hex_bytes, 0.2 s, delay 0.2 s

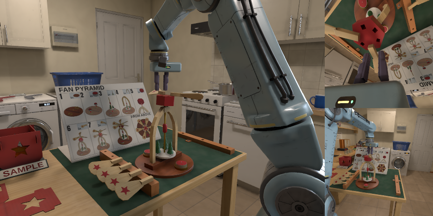R -13 72 751, -1 100 0, -94 -1 -35, 20. Camera 1208, 0 19 98, 100 -1 0

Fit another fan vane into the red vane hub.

8629598178056DF483B93
